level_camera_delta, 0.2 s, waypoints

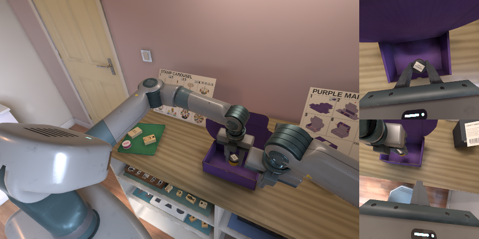R 202 558 349, 4 96 28, 87 11 -49, 0. L 166 671 536, 7 99 12, 87 0 -49, 43. Base. Camera 755, -6 62 78, 99 10 0

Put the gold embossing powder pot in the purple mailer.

R500500500500500500500 L500551500500500500499 B500500500
